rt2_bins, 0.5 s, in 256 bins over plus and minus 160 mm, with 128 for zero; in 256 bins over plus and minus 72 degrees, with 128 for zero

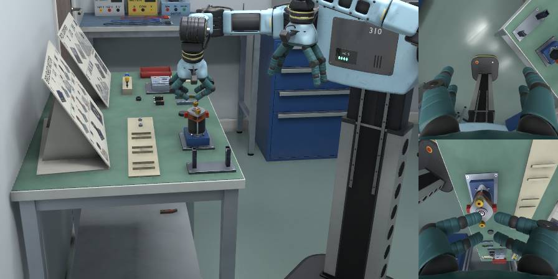R 433 -372 146, -19 -17 -97, 68 -73 0, 16, tips 18 -16 109, 19 16 109, -19 16 109, -19 -16 109. L 408 -51 273, 0 0 -100, 0 -100 0, 112, tips 19 66 131, 19 -66 131, -19 -66 131, -19 66 131. Base. Camera 1591 556 657, -74 -55 -40, -60 80 2

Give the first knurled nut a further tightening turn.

0 133 130 124 128 127 217 218 128 128 128 128 128 128 128 128 128 128 128 128 128 128 128 128 128 128 0 128 128 128 128 128 128 128 128 128 128 128 128 128 128 128
